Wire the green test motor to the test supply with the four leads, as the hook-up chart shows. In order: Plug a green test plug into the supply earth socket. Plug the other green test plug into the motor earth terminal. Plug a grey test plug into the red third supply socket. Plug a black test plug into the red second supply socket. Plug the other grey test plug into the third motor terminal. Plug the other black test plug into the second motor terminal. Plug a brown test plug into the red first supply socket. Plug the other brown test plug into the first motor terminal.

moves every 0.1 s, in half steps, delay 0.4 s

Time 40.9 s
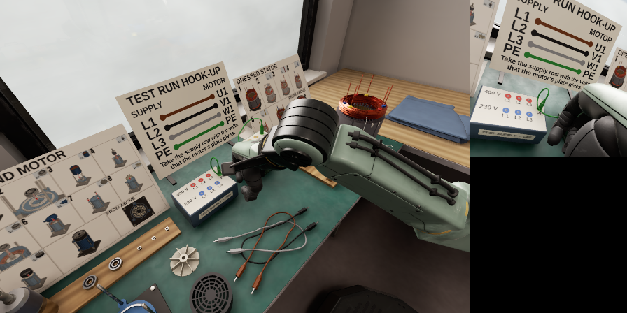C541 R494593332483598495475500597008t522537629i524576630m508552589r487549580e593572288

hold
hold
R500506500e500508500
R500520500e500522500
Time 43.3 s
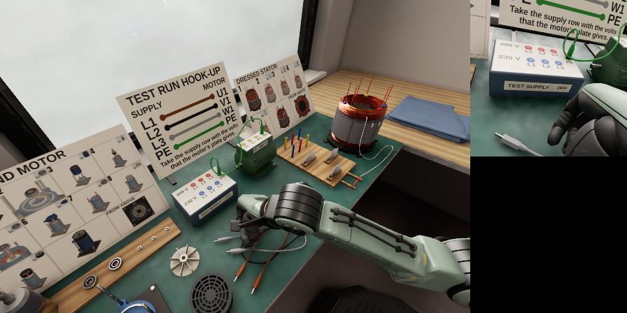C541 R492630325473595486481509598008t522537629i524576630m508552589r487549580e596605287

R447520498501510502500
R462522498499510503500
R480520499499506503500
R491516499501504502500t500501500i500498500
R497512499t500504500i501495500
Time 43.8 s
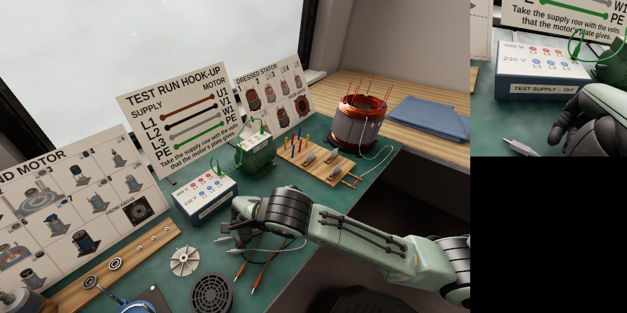C541 R488631325472595487483509598008t522537629i524576630m508552589r487549580e591604288

R500508500
R500506500499500503500t500503500i501495500
R500502500500500504500t500502500i500495500
R500500500500500500500t500502500i500495500
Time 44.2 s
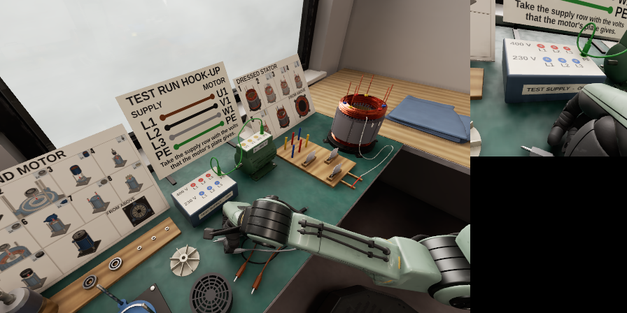C541 R481636325470595489490509599007t523538629i524575630m508552589r487549580e587603288

R500500500501498497500t499503500i500495500
R500494500502498495500t500500499i500499500
R497484499504496494500t500502498i500498498m500500498r500500498
R493472499511490489500t501504497i501497497m500500496r500500496
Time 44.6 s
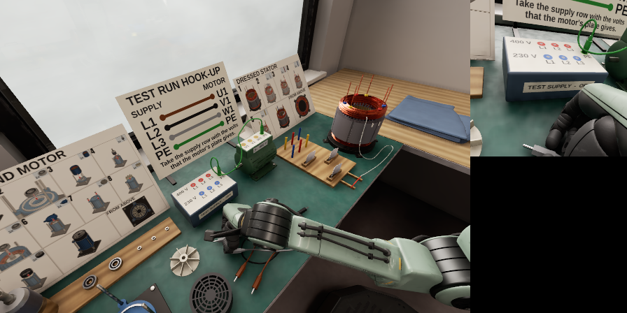C541 R480637325469594488490509599001t523541629i525570631m508552589r487549580e588603288

R486464497515486483500
R466454492517486482500t500504499i500497499m500500496r500500496
R448450485517484482500t500503499m500500496r500500497
R429452480516484481500m500500496r500500497
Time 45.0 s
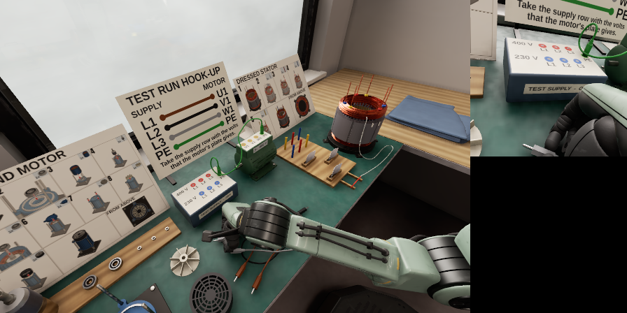C541 R480636325472595489489508599000t522542629i525567631m508552589r487549580e586603288

R417456476518484480500m500500497r500501497
R409464475518484482500t500502499m500501498
R413472478515486485500
R446482485509492490500t500503499
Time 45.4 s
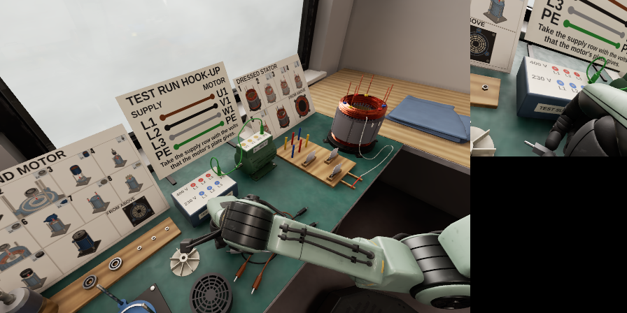C541 R474626323485599499477497597000t523543628i525567631m508552584r487549574e574600288

Ri501496498m500500499r500501499
Rt500504499m500500498r500501498
Rm500500497r500501497
R500500500499500503500m500501497
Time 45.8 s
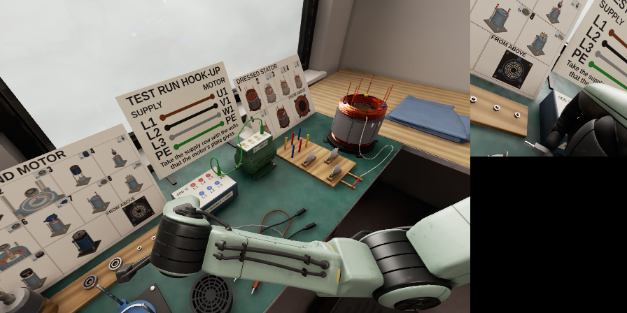C541 R455618319500599511465489593000t523542628i525567631m508553580r487550571e553589285

Rt500503499
Rt500502499i500497498m500500501r500500501
R501500502m500499503r500499502
R505494517508494492500
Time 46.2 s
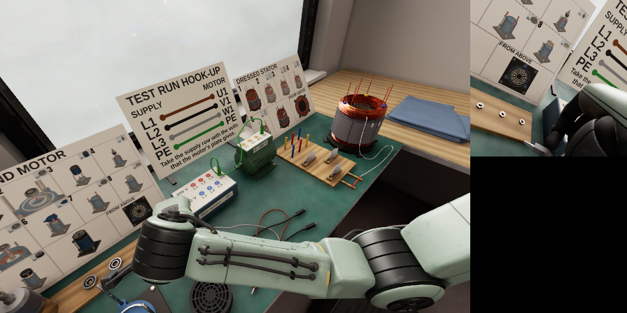C541 R454617318501599513464489593000t523543629i525567631m508553578r487551569e551587284

R509484537517486482500m500500502r500499502
R509480548519482479500
R511482552521480478500t500503499
R511484554521480478500i501496498m500500499r500501499
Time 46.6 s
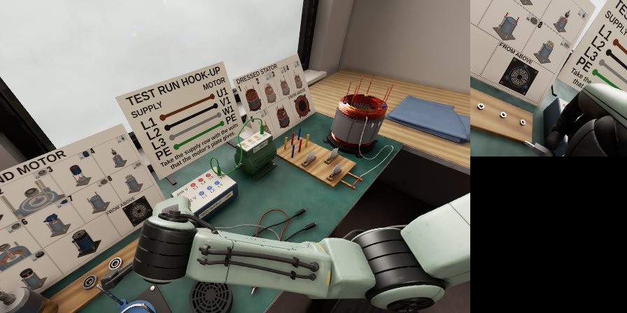C541 R453617318500599512464489593000t523542629i525567631m508553578r487551569e551588284

R511484552521482478500t501504498m500500498r500501498
R511486552521480478500t501505498i501495497m500500497r500501497
R511488554521480476500i501494497
R511490554521482478500r500501498
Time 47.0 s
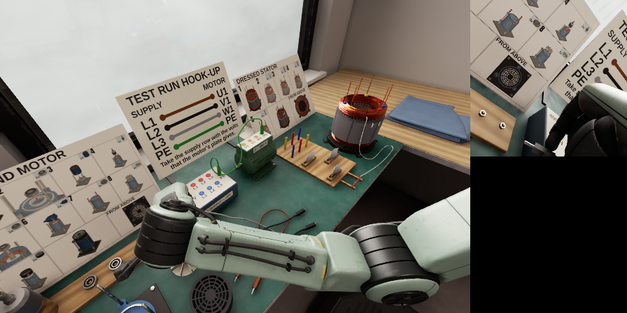C541 R456614328512595527450482585000t523542629i525567631m508553580r487550571e550587286

R511490552521482478500m500501499
R511492554523480477500t500506497
R511494554523480477500
R513496553521480478500
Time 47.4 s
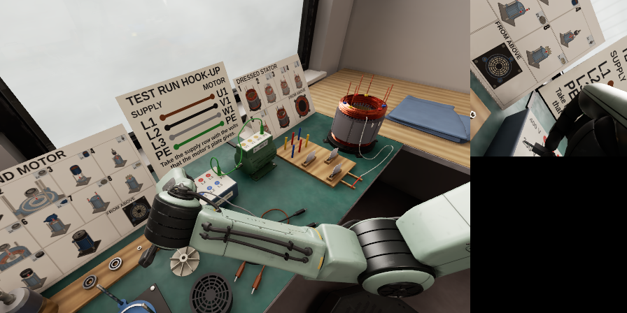C541 R459610341523587544435480573000t523542629i525566631m508553577r487551568e551588289

R511496554521480478500
R513498553521480478500
R513500553521480478500
R511502547521480478500
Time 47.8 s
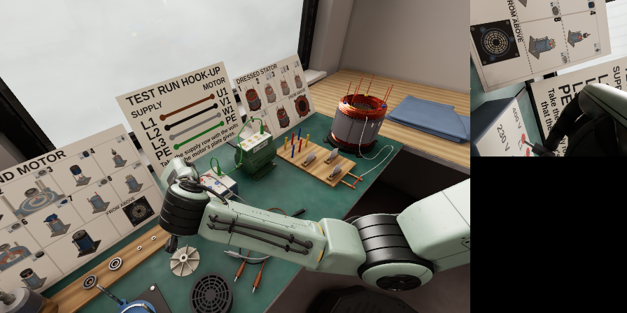C541 R461608352529575560423481561000t523542629i525566631m508554576r487552567e554589292

R510504541521482478500
R508504536521482478500
R507504527521480478500t500505498i501495497
R505504517515486485500
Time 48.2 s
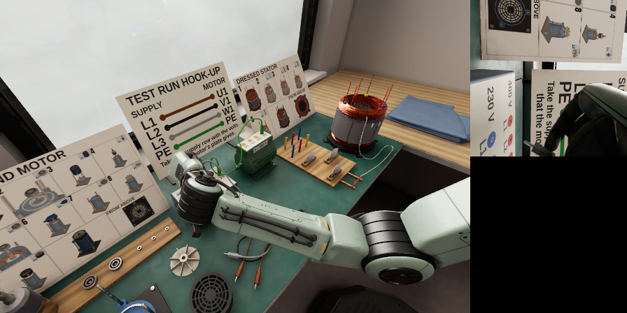C541 R464607365530558575412487546000t523542629i525566631m508554576r487552567e558592295

R503502507
R500500500500498500500t500503499i501497498
Rt500502499i500498498m500499501r500499502
R500500500m500499503r500499503
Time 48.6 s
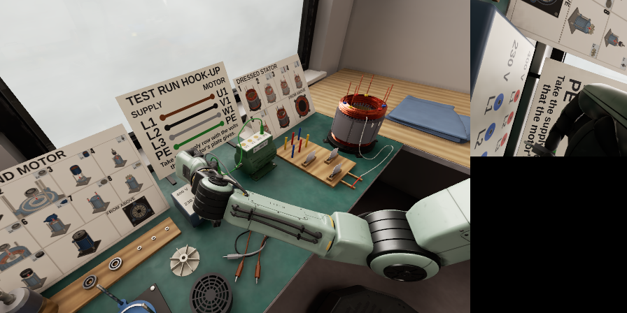C541 R466606375526537589404498529000t523542629i525566631m508554576r487552567e563594296

Rr500499503
Rm500500503
hold
hold
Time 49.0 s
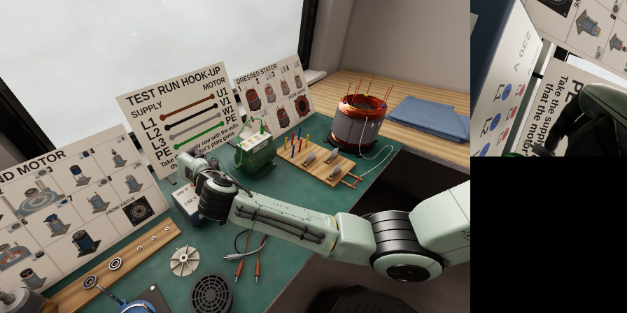C541 R466606376525534591404499526000t523542629i525566631m508554576r487552567e564594296

hold
R498516496513500490500
R497530493524500484500
R498528494517500489500t500503499i501497499r500500501
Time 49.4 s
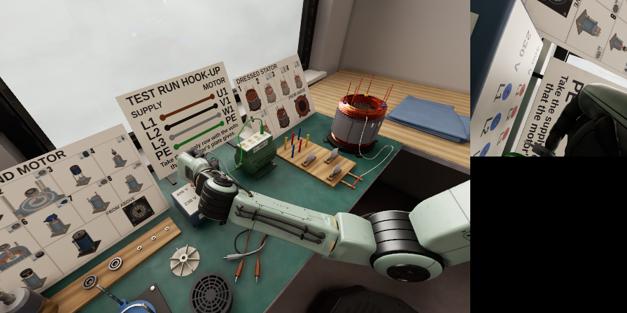C541 R466607376525535591404499526000t523542629i525567630m508553580r487551571e564594296

R499520498i501496498m500500499r499500500
R500516500t500504499i501495498m500500498r500500499
R502514499m500500497r500501497
R500508500t500504498
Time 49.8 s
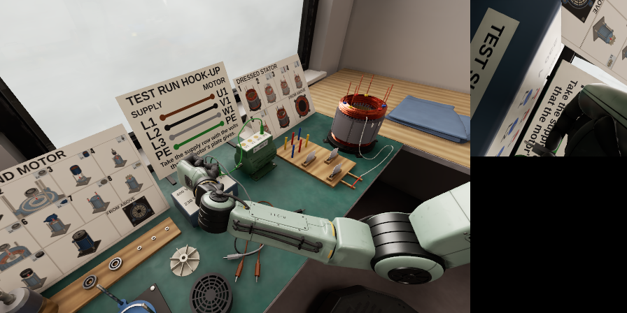C541 R466610376527523594404504527000t523542629i525567630m508553580r487551571e563594295

R500506500t501505498m500500498r500501498
hold
Ri501495497m500501499
Rt501508497i501492496
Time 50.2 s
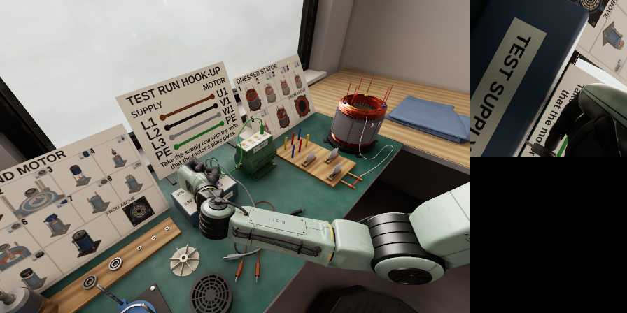C541 R466613375527522594404504527000t522543629i525566631m508553578r486551570e563594295

R500510500499504498500t502514493i503486492m500500502r500499501
R500518500499510498500t503522487i504480486m500499502
R501522502500520500500m500500501
R501522502500530500500t504522487i505479485m500500499r500501499
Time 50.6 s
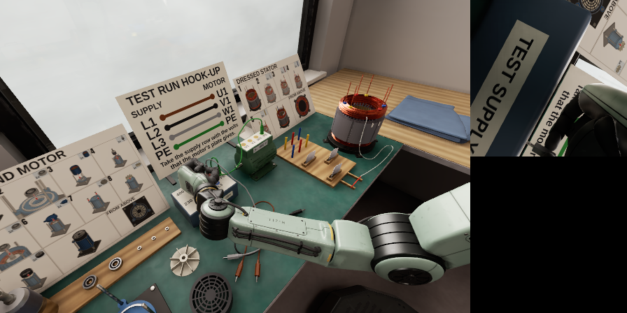C541 R466613375527522594404504527000t522543629i525566631m508554576r486552568e563594295

R501522502499534498500
R501524502499532498500m500500499
R501518502499528498500
R503520501497524499500
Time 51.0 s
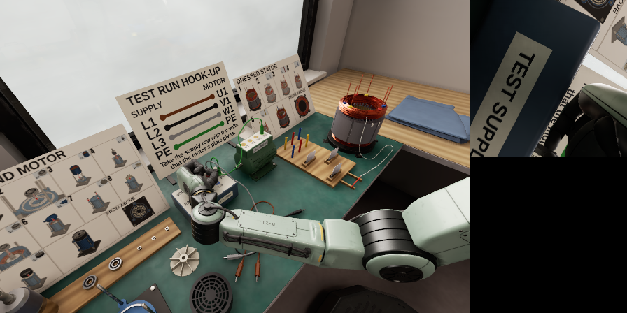C541 R466615375534522591406504534000t522544628i525567631m508553578r486551569e558592295

R501522502497520497500
R503518501497516497500t504515492i503485491
R503510501499510498500t502504498i501496498
R503506501499504498500t501500500i499500500
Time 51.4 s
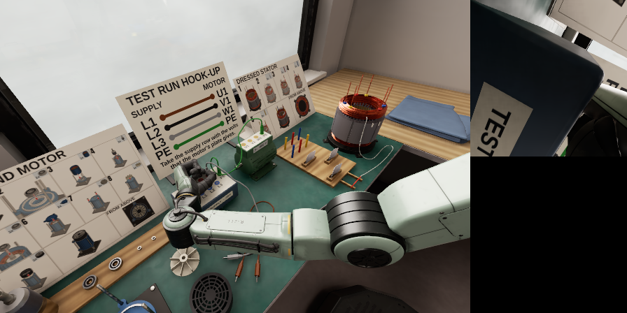C541 R466617375555522581417503555000t520544629i525567631m508554576r486552568e543580297

R501504502t501499500i499501500
R502500504498500501500t501499500i500501500
R502494504494500507500t501499500i500501500
R503486503489502515500t500496500i499504500
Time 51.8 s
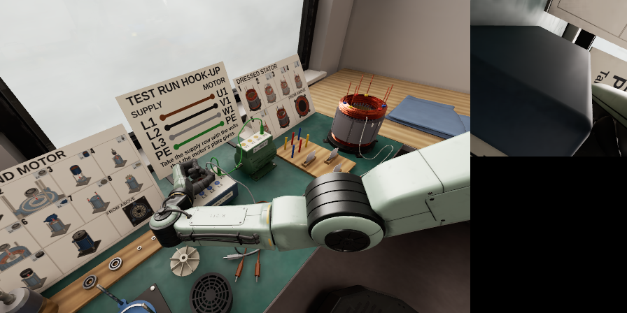C541 R466617375564522574424503565000t519543629i525567631m508554576r486552568e533570299

R503476501484502519500t501492501i499508500m500499505r500498504
R502468499483500522500t501492500m500498508r500499506
R502474499487500516500t502498500m500498509r500499506
R500488500496500506500t501502499m500500507r500499506
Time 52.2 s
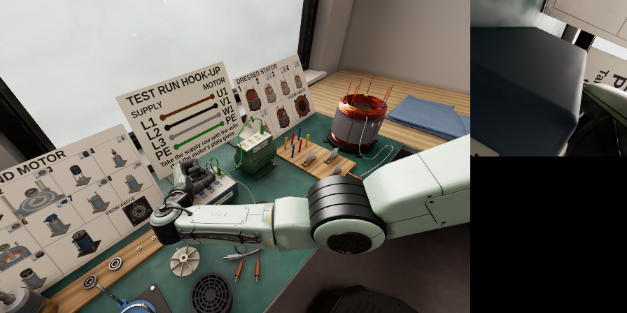C541 R466617375563527573424503565001t521541629i525568631m508554576r486552568e534572299

Rm500501505r500499505
Rr500498505
Rr500499503
R488496486
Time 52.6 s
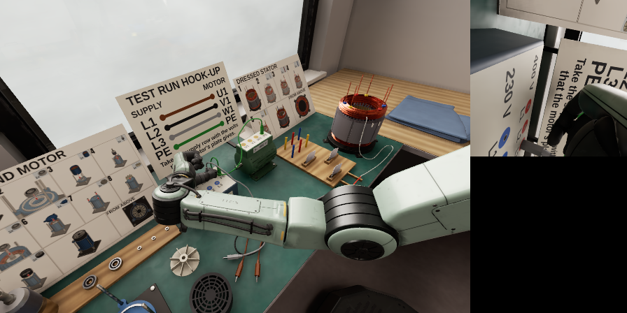C541 R466612375558543569424500565010t522535629i524576631m508551585r486550574e541578299

R467488462
R466488460
R483494481
hold
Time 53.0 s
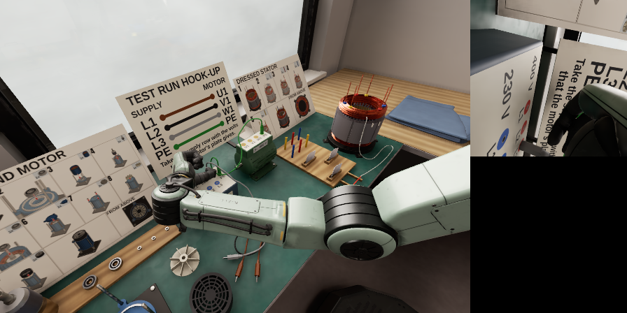C541 R466612375559542569424500565008t522537628i524576631m508553589r486548579e541578299

hold
R502500499
R499500498
hold
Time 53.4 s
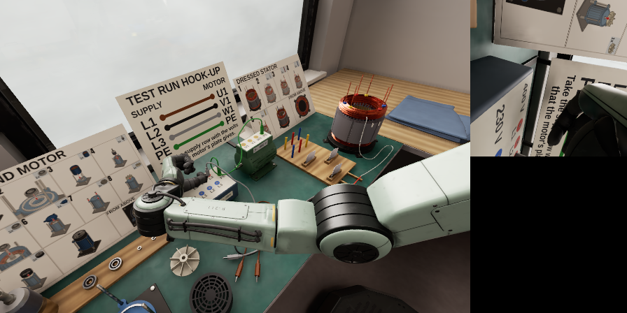C541 R461610368559542569424500565008t522537628i524576631m508553589r486548580e536574297

R497500499
hold
hold
hold
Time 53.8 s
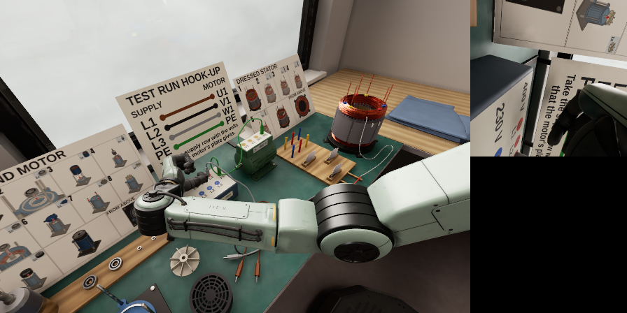C541 R461610369559542569424500565008t522537628i524576631m508553589r486548580e536574297

R502498499
R502488499e500488500
R500476500e500474500
R500464500e498464501
R500456500e500462500
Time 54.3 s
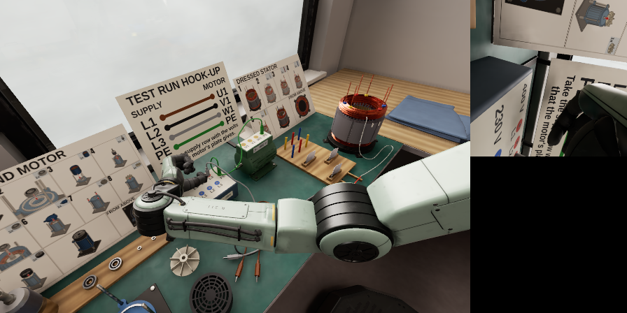C541 R460610368559542569424500565008t522537628i524576631m508553589r486548580e536574296

R500450500e500462500
R500456500e500462500
R501462502e500462500
R501462502e500462500
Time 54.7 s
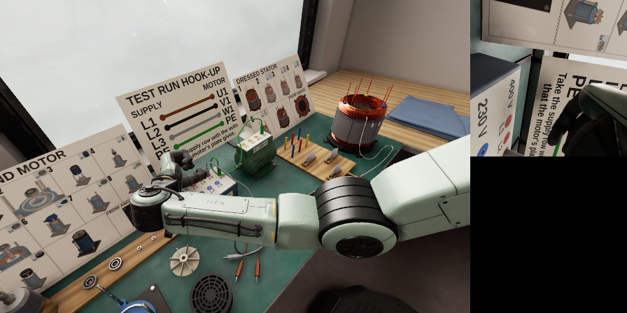C541 R461605368559542569424500565008t522537628i524576631m508553589r486548580e536569296

R500462500e500462500
R502462499e500462500
R500460500e500460500
R500462500e500460500
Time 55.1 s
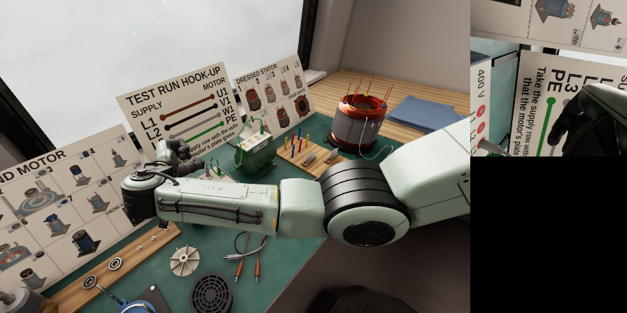C541 R461595368559542569424500565008t522537628i524576631m508553589r486548580e536561296

R500462500e500460500
R500462500e500460500
R500462500e500460500
R500460500e500460500
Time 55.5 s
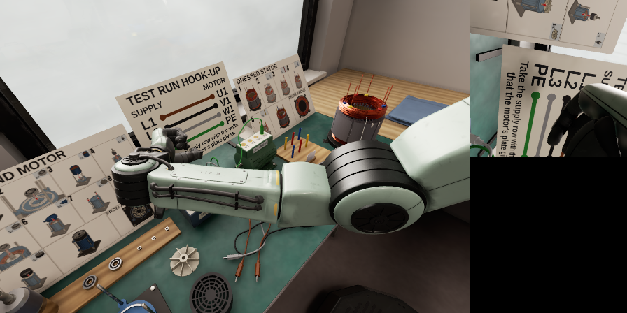C541 R461586368559542569424500565008t522537628i524576631m508553589r486548580e536552296

R500460500e500460500
R500460500e500460500
R502462499e500460500
R502468499e500458500
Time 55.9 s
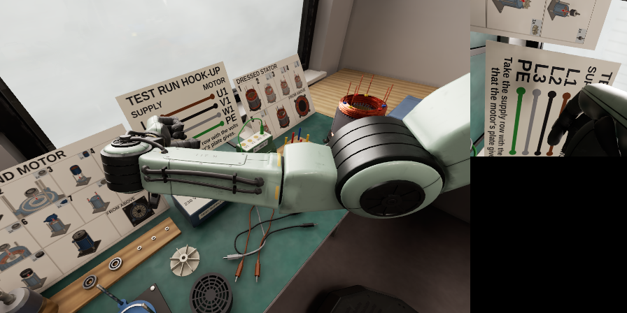C541 R461579368559542569424500565008t522537628i524576631m508553589r486548580e536543296

R500478500e498464501
R500490500e498482501
hold
hold
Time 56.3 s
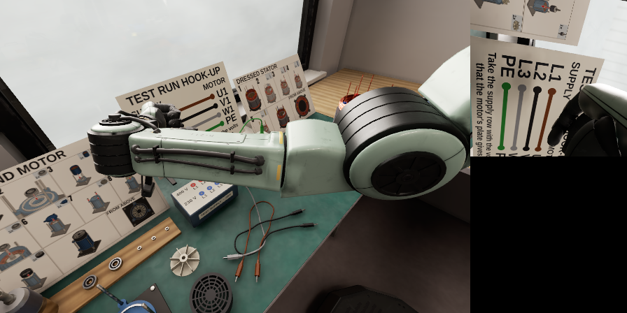C541 R461569368559542569424500565008t522537628i524576631m508553589r486548580e536534296

hold
R500498500
hold
R508500494494494496500
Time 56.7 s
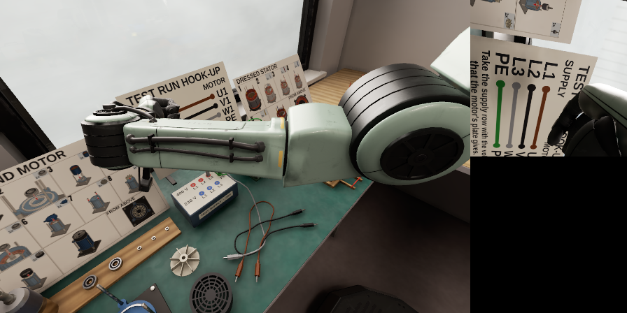C541 R461566368559542569424500565008t522537628i524576631m508553589r486548580e536529296

R520500485488486492500
R528500480485480491500
R534502477483476490500
R538506476482474488500
R536510477479474487500
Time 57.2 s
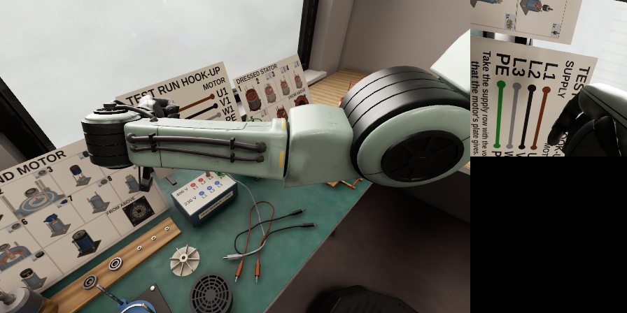C541 R461566368558543569423502563008t522537628i524576631m508553589r486548580e537531296

R537512478479474485500
R537514480479474485500
R537518480479476487500
R537520480479476487500
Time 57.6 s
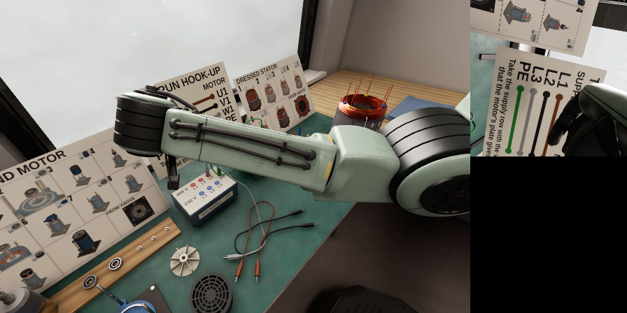C541 R468567363548548573413516547008t522537628i524576631m508553589r486548580e551542294

R536522483479474485500
R534524484479474485500
R534528484479476487500
R533528486479476487500
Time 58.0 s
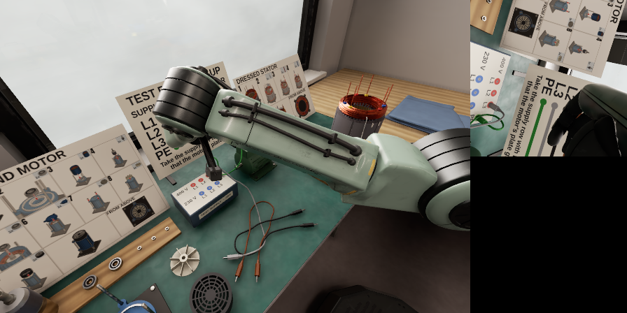C541 R475570359539554574408530527008t522537628i524576631m508553589r486548580e562549294

R534530488477474486500
R532530489477474486500
R532532489479474485500
R530532490479474487500
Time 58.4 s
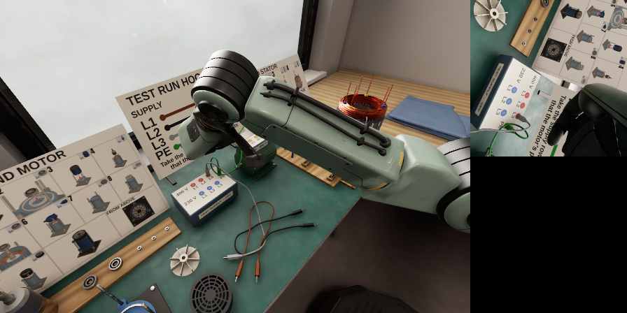C541 R483576354529563572410543499008t522537628i524576631m508553589r486548580e571553295

R530532490479474487500
R531534491479474485500
R529534492479476485500
R527536493477476486500
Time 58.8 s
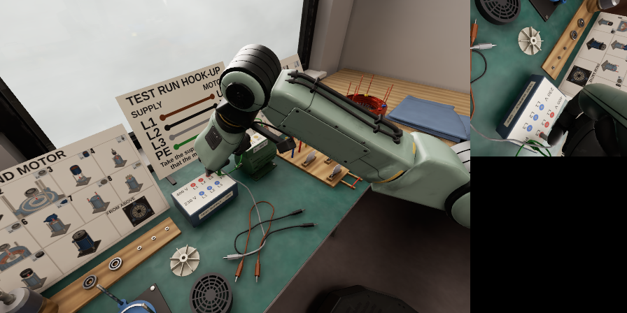C541 R490583350521571567418550473008t522537628i524576631m508553589r486548580e576555296

R527536493478474488500
R527536493479474487500
R527536493479474485500
R526536496479474485500
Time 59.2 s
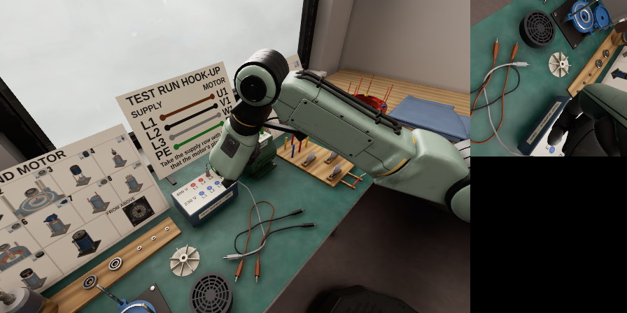C541 R497591348516579559431552449008t522537628i524576631m508553589r486548580e579555299

R526538496479474487500
R524538496479474487500
R524536495479474487500
R524536495479474487500
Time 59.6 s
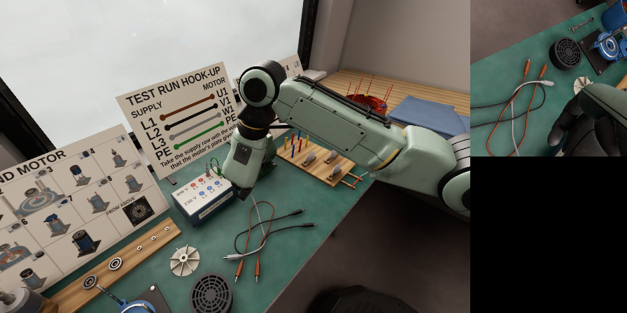C541 R503600346514586548450548428008t522537628i524576631m508553589r486548580e578555302

R524538496479474487500
R524538496479474485500
R523540497479474485500
R523538497479472487500
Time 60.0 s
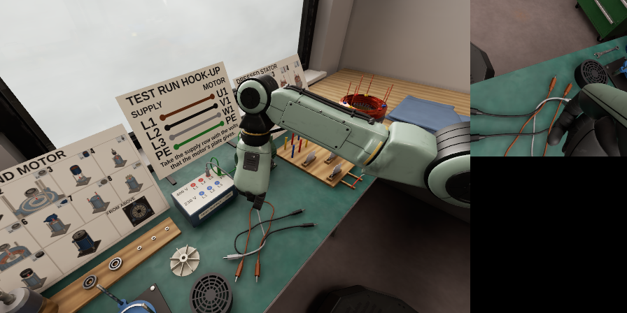C541 R508609344514592537471540413008t522537628i524576631m508553589r486548580e576553305

R523538497479474487500
R521534498480476489500
R517530499480476489500
R513524499483478490500
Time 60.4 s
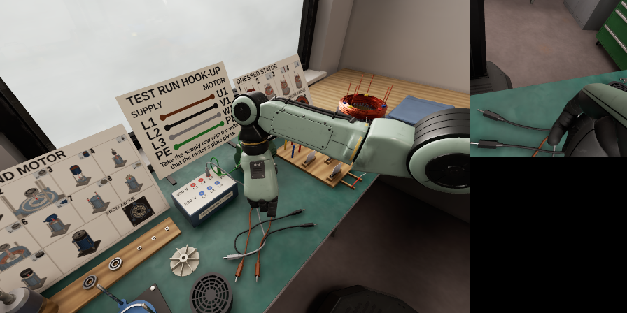C541 R513617343517595527491528405008t522537628i524576631m508553589r486548580e571550310

R508518499487480490500
R508514499488482492500
R506508498491488495500
R502502499
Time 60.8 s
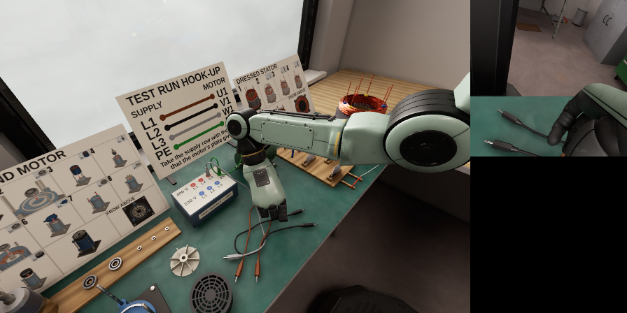C541 R519626342523596514516510402008t522537628i524576631m508553589r486548580e563544316

hold
hold
hold
hold
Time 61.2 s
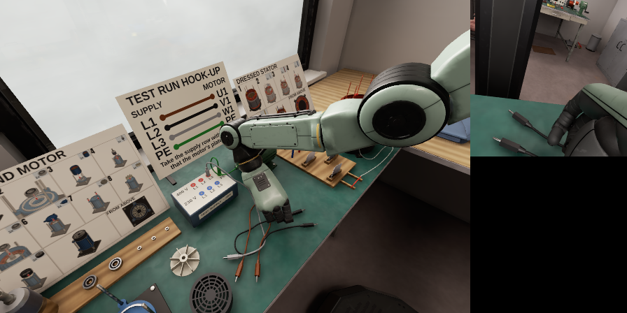C541 R521629341528596508529500404008t522537628i524576631m508553589r486548580e555537322

hold
R501500502
hold
hold
R528510506499498498500
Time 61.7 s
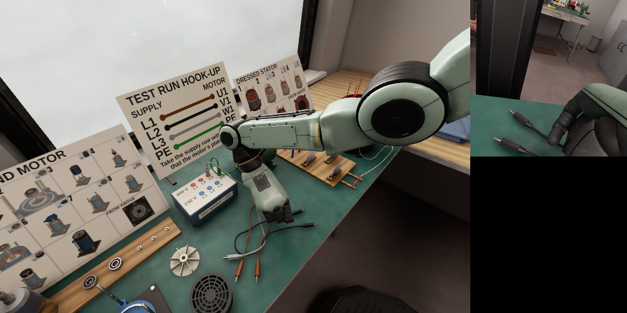C541 R521629342528596509529500404008t522537628i524576631m508553589r486548580e555537322

R553518508499496498500
R552522506499496498500
R536520504501496497500
R520522502501496497500
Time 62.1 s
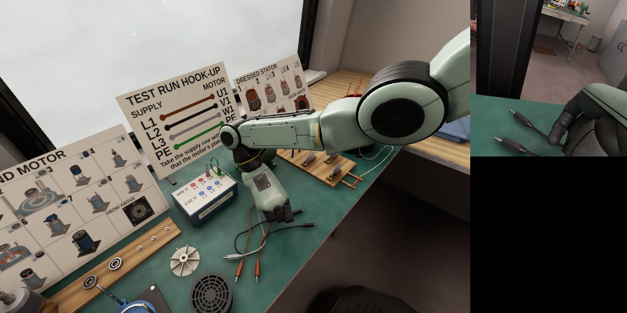C541 R521629342528596509529500404008t522537628i524576631m508553589r486548580e555537322

R509520501t500501500i500498499
R503512501t500504500i501495500
R503506501
R501502502502500499500i500495500
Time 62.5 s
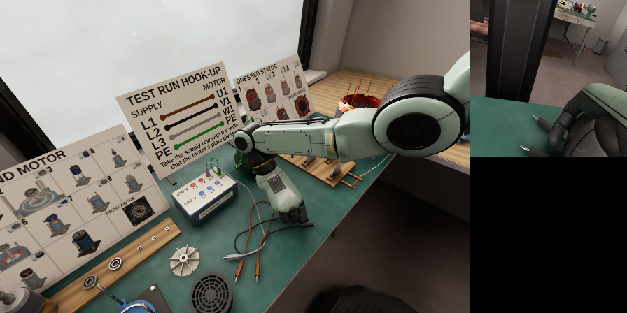C541 R532634343529595509532499405008t522537628i524576631m508553589r486548580e561542320

R500502500503500497500t500502500i500495500
R499502498502498499500t500502500i500495500
R498500501499500503500t500503500i501495500
R501494502500504506500t500504500i501495500
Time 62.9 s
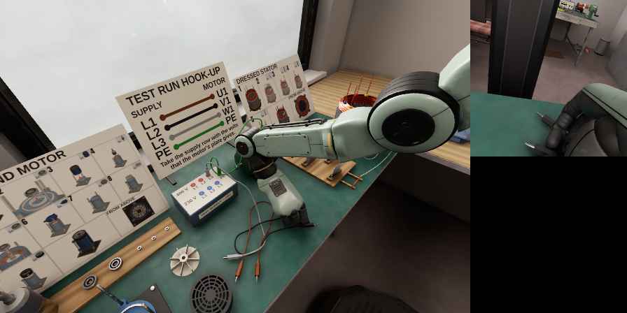C541 R533637344530595510533499405003t522540628i524571631m508553589r486548580e560541321

R502488504503506507500t500501499i500499499
R504486505508510510500t501503498i501497497m500500498r500500498
R501484508512516514500t501505497i501495496m500500496r500500496
R503482514513520516500
